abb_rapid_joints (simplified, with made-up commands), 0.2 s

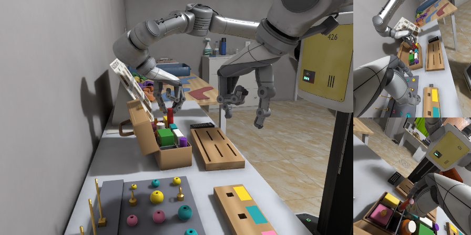R joints 100 28 -91 67 138 -105 -129, 610 -60 127, -4 0 -100, -99 -11 4, 12, tips 16 35 134, 26 64 135, 7 63 135, -11 47 60. L joints 80 98 -71 133 112 -48 -11, 505 289 203, 0 0 -100, -50 87 0, 38, tips 13 -14 134, 16 -88 136, 7 -47 80, -11 -44 71. Torso joints 627. Base. Camera 698 730 354, -13 -94 -31, -99 15 -3
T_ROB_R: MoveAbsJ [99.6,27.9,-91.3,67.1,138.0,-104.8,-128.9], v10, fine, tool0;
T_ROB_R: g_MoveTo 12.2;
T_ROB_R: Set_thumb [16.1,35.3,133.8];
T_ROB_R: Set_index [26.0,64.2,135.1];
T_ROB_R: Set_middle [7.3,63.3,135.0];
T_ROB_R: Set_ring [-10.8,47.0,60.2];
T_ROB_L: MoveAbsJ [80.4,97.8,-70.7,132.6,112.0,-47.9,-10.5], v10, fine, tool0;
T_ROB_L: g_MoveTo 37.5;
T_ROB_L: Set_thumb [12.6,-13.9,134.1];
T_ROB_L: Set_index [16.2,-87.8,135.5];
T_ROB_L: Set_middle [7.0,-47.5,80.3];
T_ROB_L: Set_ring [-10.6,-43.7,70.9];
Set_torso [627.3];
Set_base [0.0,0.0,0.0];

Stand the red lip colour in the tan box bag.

T_ROB_R: MoveAbsJ [98.8,27.1,-92.8,66.8,137.7,-103.1,-130.0], v100, fine, tool0;
T_ROB_R: g_MoveTo 0.4;
T_ROB_R: Set_thumb [13.1,50.4,128.8];
T_ROB_R: Set_index [23.4,54.7,131.7];
T_ROB_R: Set_middle [7.0,58.1,132.9];
T_ROB_L: MoveAbsJ [80.5,97.8,-70.7,132.6,112.1,-47.9,-10.5], v10, fine, tool0;
T_ROB_L: g_MoveTo 37.1;
T_ROB_L: Set_thumb [12.1,-13.4,134.1];
T_ROB_L: Set_index [16.3,-87.9,135.5];
T_ROB_L: Set_middle [7.0,-47.5,80.4];
T_ROB_L: Set_ring [-10.6,-43.7,71.0];
